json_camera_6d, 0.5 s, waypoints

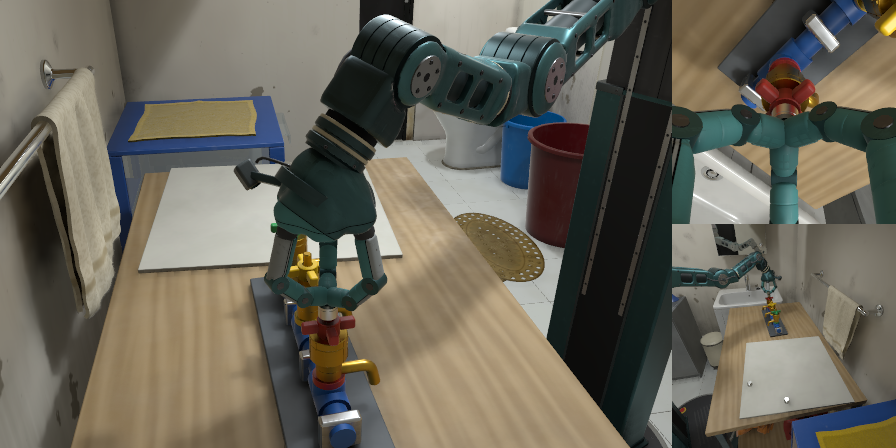R -9 79 606, 0 89 46, 87 -23 43, 0, tips 0 -6 135, 5 3 136, -6 4 135. Base. Camera 504, 0 -89 -46
{"arm": {"position": [-0.009, 0.079, 0.606], "rotation": [-0.485, -0.405, 0.776, 0.875, -0.225, 0.429], "gripper": 0.000, "thumb": [0.000, -0.006, 0.135], "index": [0.005, 0.003, 0.136], "middle": [-0.006, 0.004, 0.135]}, "base": [0.000, 0.000, 0.000]}

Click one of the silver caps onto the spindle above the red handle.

{"arm": {"position": [-0.008, 0.061, 0.597], "rotation": [-0.485, -0.404, 0.776, 0.874, -0.224, 0.431], "gripper": 0.028, "thumb": [0.000, 0.015, 0.114], "index": [-0.023, -0.013, 0.100], "middle": [0.021, -0.012, 0.102]}, "base": [0.000, 0.000, 0.000]}
